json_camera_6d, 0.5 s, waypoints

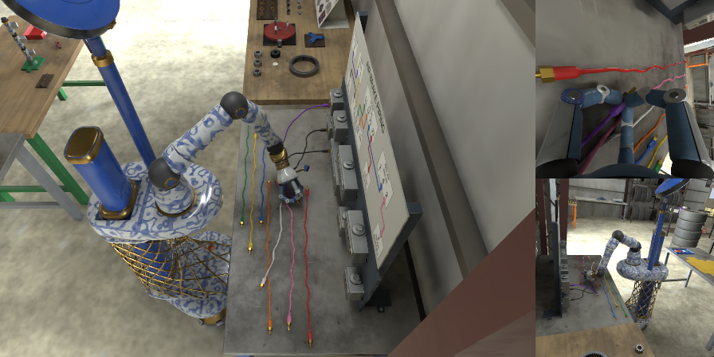R 122 94 1508, 37 93 4, -65 29 -70, 8, tips 0 -12 132, 8 4 128, -11 10 133. Base. Camera 1305, -3 -59 -81
{"arm": {"position": [0.122, 0.094, 1.508], "rotation": [0.660, -0.236, -0.713, -0.654, 0.288, -0.700], "gripper": 0.008, "thumb": [0.000, -0.012, 0.132], "index": [0.008, 0.004, 0.128], "middle": [-0.011, 0.010, 0.133]}, "base": [0.000, 0.000, 0.000]}

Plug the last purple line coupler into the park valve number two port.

{"arm": {"position": [0.117, 0.003, 1.442], "rotation": [0.710, -0.443, -0.547, -0.350, 0.452, -0.821], "gripper": 0.000, "thumb": [0.000, -0.007, 0.129], "index": [0.008, 0.005, 0.129], "middle": [-0.006, 0.003, 0.129]}, "base": [0.000, 0.000, 0.000]}
